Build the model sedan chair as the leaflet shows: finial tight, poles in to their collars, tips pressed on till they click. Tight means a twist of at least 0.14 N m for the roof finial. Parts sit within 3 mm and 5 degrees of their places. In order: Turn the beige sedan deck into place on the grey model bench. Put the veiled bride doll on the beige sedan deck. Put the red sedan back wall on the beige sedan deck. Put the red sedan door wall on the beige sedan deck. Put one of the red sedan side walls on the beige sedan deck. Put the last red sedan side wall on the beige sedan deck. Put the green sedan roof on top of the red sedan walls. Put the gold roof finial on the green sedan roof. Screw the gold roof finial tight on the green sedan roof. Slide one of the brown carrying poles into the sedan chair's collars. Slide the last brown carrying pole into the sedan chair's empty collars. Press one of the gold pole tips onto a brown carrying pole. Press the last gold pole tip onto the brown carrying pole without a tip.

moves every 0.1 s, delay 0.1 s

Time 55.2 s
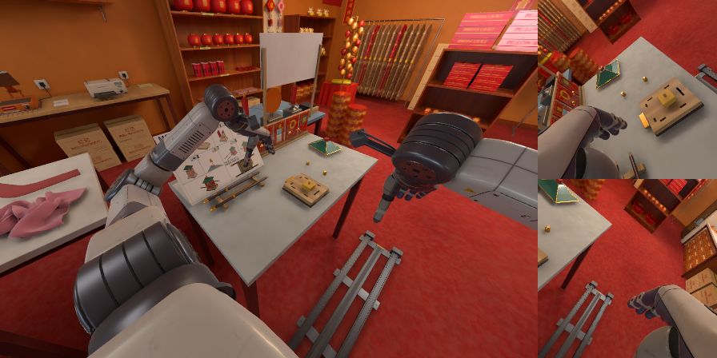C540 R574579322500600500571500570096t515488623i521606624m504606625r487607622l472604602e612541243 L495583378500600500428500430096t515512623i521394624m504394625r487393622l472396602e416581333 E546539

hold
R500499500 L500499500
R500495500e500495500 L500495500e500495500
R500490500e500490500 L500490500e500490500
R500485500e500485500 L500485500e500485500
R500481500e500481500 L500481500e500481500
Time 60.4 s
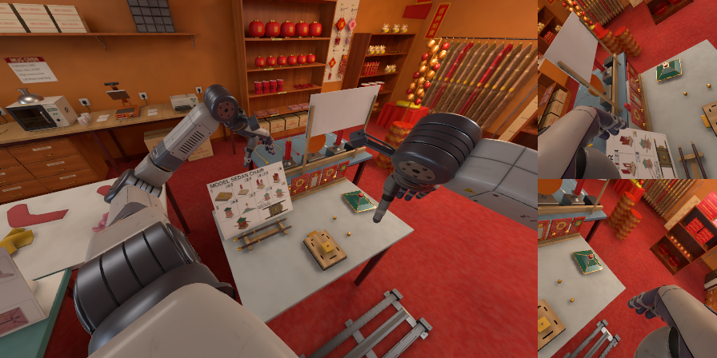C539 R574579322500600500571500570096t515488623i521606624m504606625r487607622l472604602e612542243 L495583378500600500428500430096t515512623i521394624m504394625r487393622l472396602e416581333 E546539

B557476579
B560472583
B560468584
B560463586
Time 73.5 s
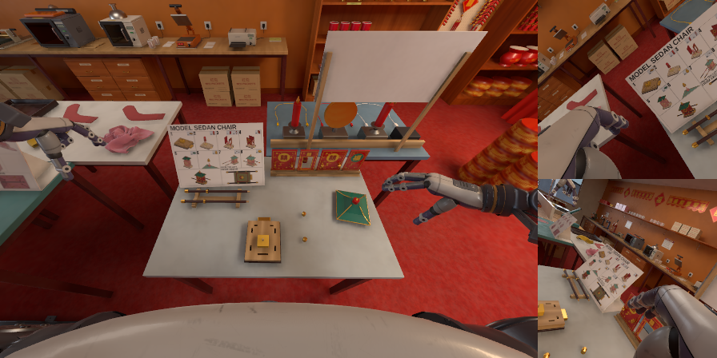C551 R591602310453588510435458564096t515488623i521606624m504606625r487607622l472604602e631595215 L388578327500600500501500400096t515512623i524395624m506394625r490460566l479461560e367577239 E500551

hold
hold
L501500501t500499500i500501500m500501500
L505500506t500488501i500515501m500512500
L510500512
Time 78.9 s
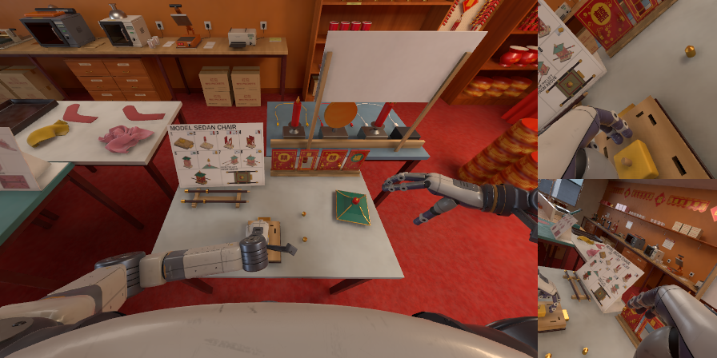C551 R591602310453587510435458564096t515488623i521606624m504606625r487607622l472604602e631595215 L498670310500600500499500400068t515494624i524412625m506411625r490460566l478461560e415621270 E500551

Lt500495500i500505500m501505500
hold
Li500505500m500505500
Lt500496500i500505500m500505500
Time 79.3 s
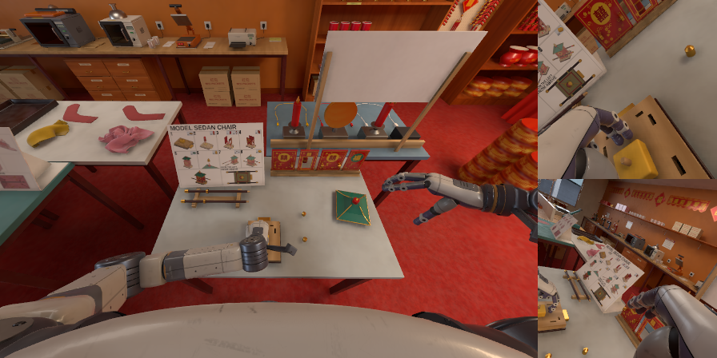C551 R591602310453587510435458564096t515488623i521606624m504606625r487607622l472604602e631595215 L498670310500600500499500400061t515491624i524416625m507415625r490460566l478461560e415621269 E500551

Lt500496500i500505500m500505500
Lt500496500i500505500m500505500
Lt500496500i500505500m500505500
Lt500496500i500505500m500505500
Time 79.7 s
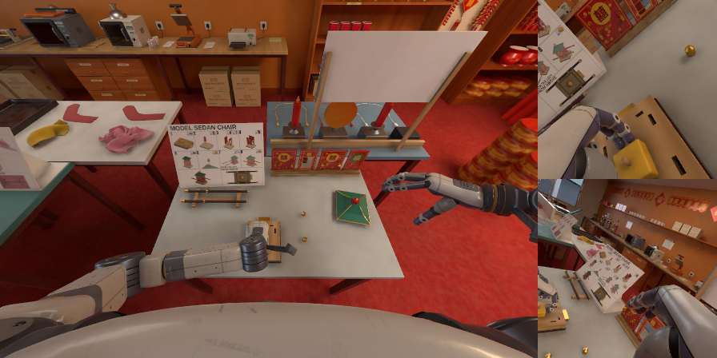C551 R591602310453587510435458564096t515488623i521606624m504606625r487607622l472604602e631595215 L498670310500600500499500400050t515486624i524422625m506421625r490460566l478461560e415621269 E500551

Lt500496500i500505500m500505500
Lt500496500i500505500m500505500
Lt500496500i500501500m500505500
Lt500498500i500501500m500501500
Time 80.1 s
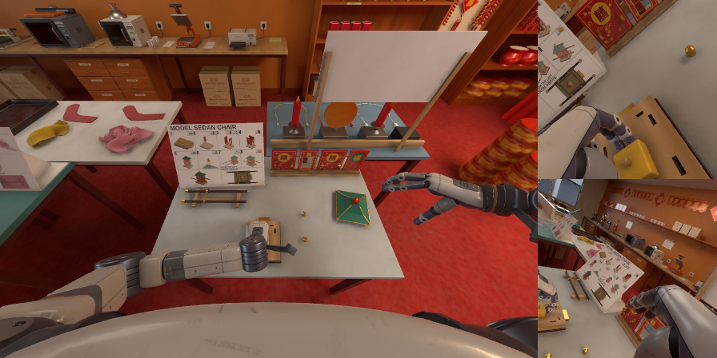C551 R591602310453587510435458564096t515488623i521606624m504606625r487607622l472604602e631595215 L498670310500600500499500400041t515483625i524426626m506427626r490460566l478461560e415621269 E500551

Lt500491498i499504499m500503498r500500498l501500498
Lt501485497i499507498m500506497r500500497
Lt501484497i499508498m500508497l501500497
Li499509498m499509498r500500497l501500497
L500499500i499509499r500500497
Lt501485497r500500497l500500498
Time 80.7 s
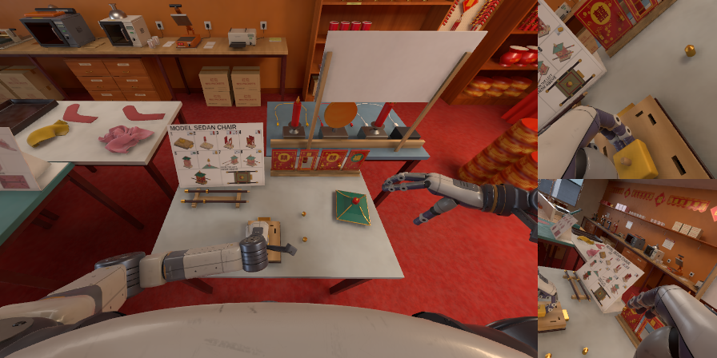C551 R591602310453587510435458564096t515488623i521606624m504606625r487607622l472604602e631595215 L498670310500600500499500400039t515481624i524427625m507427625r490460563l479461557e415621269 E500551

Lm500508498r500500497l500500498
hold
Lt501484497r500499497l500499498
hold
hold
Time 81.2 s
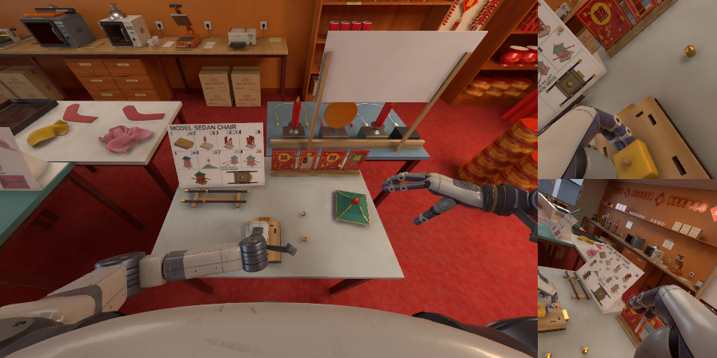C551 R591602310453587510435458564096t515488623i521606624m504606625r487607622l472604602e631595215 L498670310500600500499500400039t515481624i523427625m506427625r490460559l479460553e415621269 E500551

Lr500499498l500499498
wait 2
L499495500500504500500r499499499l500499499
L497492501499508500500e489491507
L496492503500515499500e481484510
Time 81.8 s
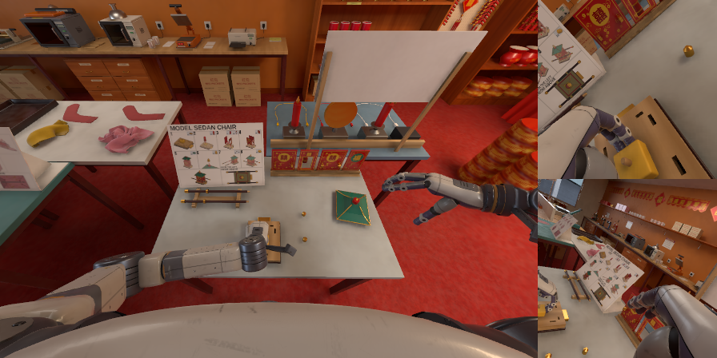C551 R591602310452587510435458564096t515488623i521606624m504606625r487607622l472604602e631595215 L497669310500600500496500400039t515481624i523427626m506427625r490458556l478458551e414621270 E500551

L495495505500521499500
L494495506500526500500
L493496507500529500500
L493496507500530499500
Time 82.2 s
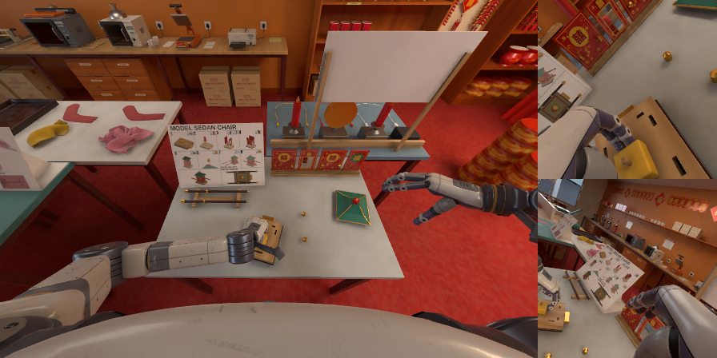C551 R591602310453587510435458564096t515488623i521606624m504606625r487607622l472604602e631595215 L495668311499600500468499405039t515481624i523427626m506427625r490458556l478458551e406614273 E500551

L493498507500530499500e476470514
L493498507500530499500e481469516
L494498507500530500500e484468519
L493498508500529500500e488467520
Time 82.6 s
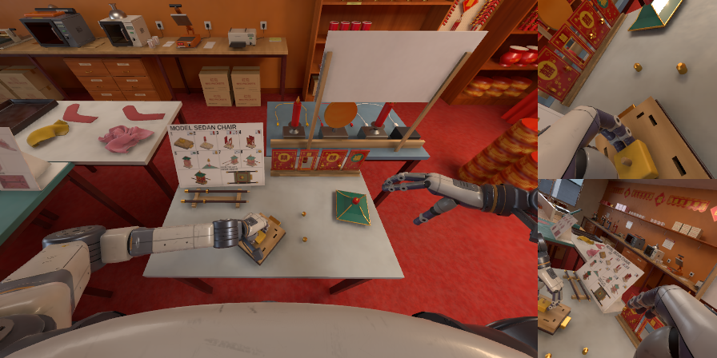C551 R591602310453587510435458564096t515488623i521606624m504606625r487607622l472604602e631595215 L493668314500600500433499425039t515481624i523427626m506427625r490458556l478458551e397603278 E500551

L494498507500529499500e492465523
L493498507500529499500
L493497507499530499500
L493497507499529500500
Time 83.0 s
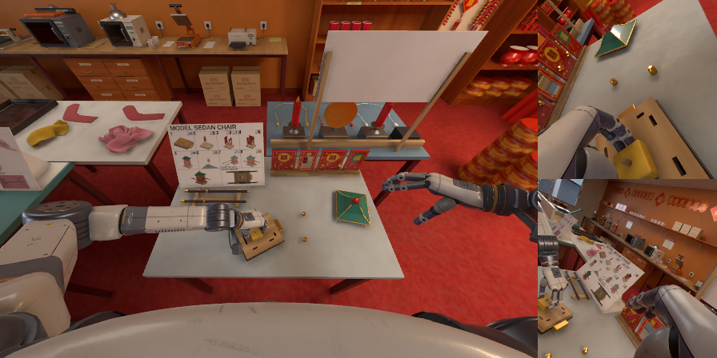C551 R591602310453587510435458564096t515488623i521606624m504606625r487607622l472604602e631595215 L490667316500600500410500457039t515481624i523427626m506427625r490458556l478458551e394590287 E500551

L494498507500527499500
L495500506500524499500
L495501506500520500500
L497503505500514500500e510492510
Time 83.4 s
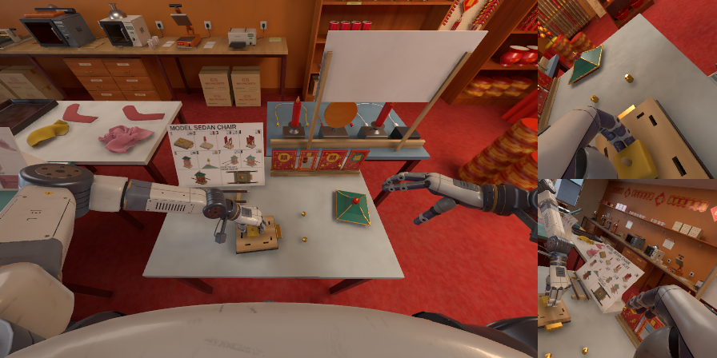C552 R591602310453587510435458564096t515488623i521606624m504606625r487607622l472604602e631595215 L488667319500600500400500490039t515481624i523427626m506427625r490458556l478458551e398574298 E500551

L499505501e505501503
L499504500500503500500
L500502499500501500500
hold
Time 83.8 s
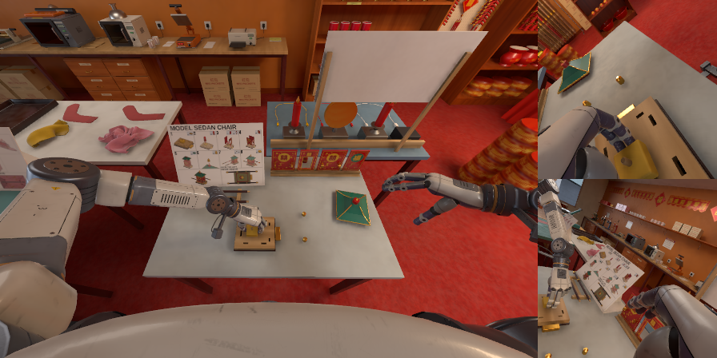C551 R591602310453587510435458564096t515488623i521606624m504606625r487607622l472604602e631595215 L487669320500600500400500500039t515481624i523427626m506427625r490458556l478458551e401573301 E500551

hold
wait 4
L501500500
hold
hold
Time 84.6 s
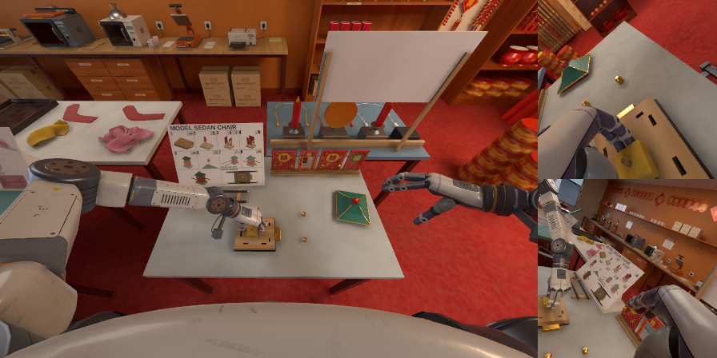C551 R591602310453587510435458564096t515488623i521606624m504606625r487607622l472604602e631595215 L487670320500600500400500500039t515482624i523428626m506427625r490458556l478458551e401574301 E500551

hold
L500500500t500490499i500505499m500504499r500499500
Lt500498500i500501500m500501500r500499500
Lt500502500i500498500m500498500r500501500
Lt500503500i500496500m500496500r500501500
Lt500507500i500491500m500491500r500501501l500501501
Lt500514500i500485500m500486500r500502503
Lt500510500i500488500r500501506l501502505
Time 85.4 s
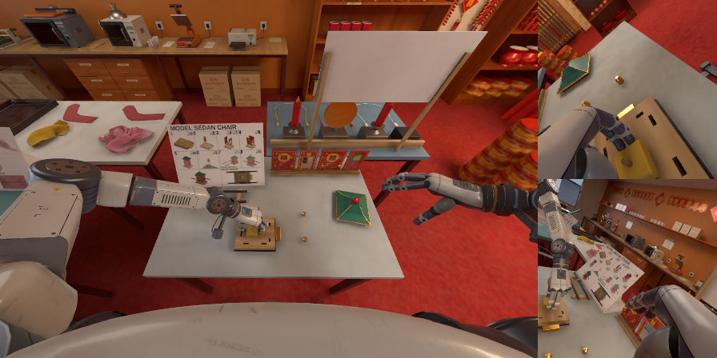C551 R591602310453587510435458564096t515488623i521606624m504606625r487607622l472604602e631595215 L487670320500600500400500500051t515487625i524421626m506421625r490459556l478459551e401574301 E500551

Lt500505500r500501504l501501504
Li500499500r500498505l501501506
Lr500499504
Ll501501504
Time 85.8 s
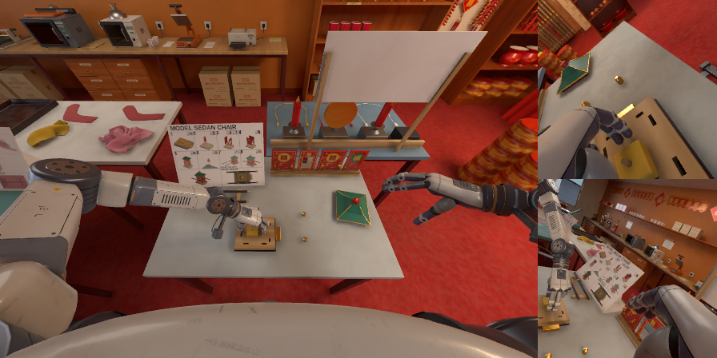C551 R591602310453587510435458564096t515488623i521606624m504606625r487607622l472604602e631595215 L487670320500600500400500500068t515495625i524412626m506412625r490459563l478460557e401574301 E500551

Ll500500502
Lr500501501l500500501
Lr500501501
hold
L500499500
L500486500
L500470500
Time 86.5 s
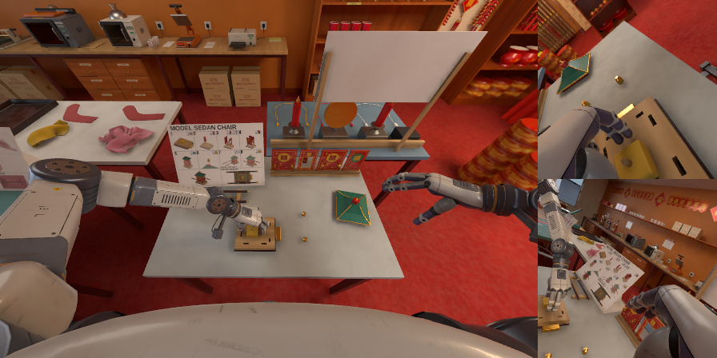C551 R591602310453587510435458564096t515488623i521606624m504606625r487607622l472604602e631595215 L487670320500600500400500500068t515495625i524412626m506412625r490460566l478461559e400573301 E500551

L500459500e488473499
L499458500e490473499
L500455500e490472498
L500450500e489471496
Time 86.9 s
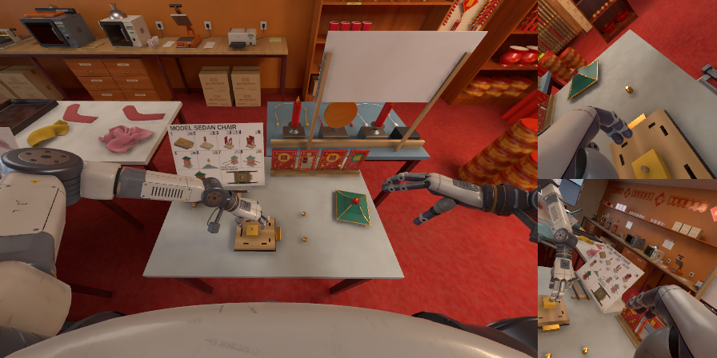C551 R591602310452587510435458564096t515488623i521606624m504606625r487607622l472604602e631595215 L487657320500600500400500500068t515495625i524412626m506412625r490460566l478461559e397565301 E500551

L500445500e488470494
L500442500e489470493
L501441500e489471491
L500441500e492471492
